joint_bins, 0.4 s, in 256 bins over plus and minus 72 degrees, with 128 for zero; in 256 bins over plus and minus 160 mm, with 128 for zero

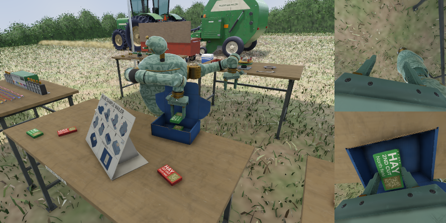R joints 119 -8 -99 58 -109 107 59, 570 80 124, 1 -1 -100, -46 -89 1, 57. L joints 109 129 -69 133 -128 139 -30, 218 502 164, -1 -1 -100, 30 -95 0, 76. Torso joints 178. Base. Camera 1586 5 623, -91 1 -42, 3 100 -4

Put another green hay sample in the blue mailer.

120 136 127 144 124 119 143 127 128 128 128 128 128 128 128 175 128 128 128 128
